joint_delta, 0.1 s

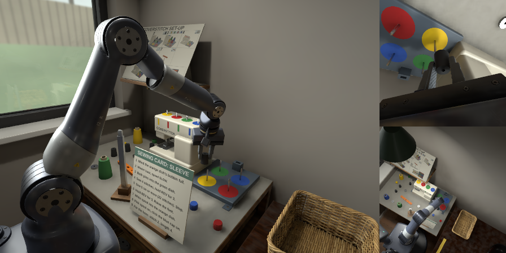R joints 15 34 83 18 56 -69, 553 -79 141, 20 20 -96, -71 71 0, 28. Torso joints 421. Base. Camera -62 -491 520, 73 59 -33, 64 -77 4

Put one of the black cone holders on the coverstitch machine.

R509531487518478472494
